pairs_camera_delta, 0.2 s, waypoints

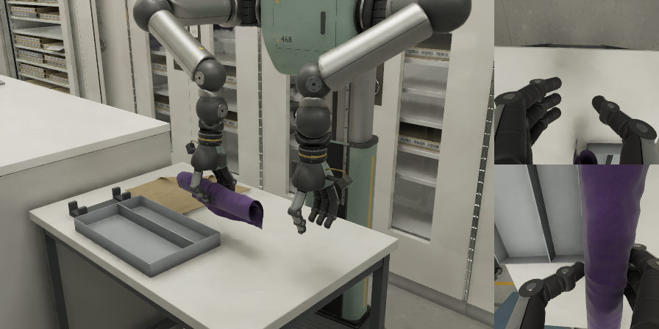R -102 90 1362, -7 96 25, 73 -12 67, 33, tips 0 3 136, 23 54 146, 0 54 146, -23 54 146. L 141 127 1194, 2 94 34, -74 24 -63, 40, tips 0 30 145, 23 -28 146, 0 -28 147, -23 -28 146. Base. Camera 662, -2 -94 -34

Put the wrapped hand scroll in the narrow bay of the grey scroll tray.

R: position x=-50 y=-3 z=+15 rotation rx=-2.1 ry=-1.1 rz=+1.7 grip=-15 thumb thumb_x=+0 thumb_y=+14 thumb_z=-10 index index_x=+0 index_y=-11 index_z=+1 middle middle_x=+0 middle_y=-10 middle_z=+1 ring ring_x=+0 ring_y=-10 ring_z=+1 | L: position x=+1 y=+1 z=+0 grip=-1 thumb thumb_x=+0 thumb_y=+0 thumb_z=+0 index index_x=+0 index_y=+0 index_z=+0 middle middle_x=+0 middle_y=+0 middle_z=+0 ring ring_x=+0 ring_y=+0 ring_z=+0 | base forward=+0 left=+0 turn_left=+0.0
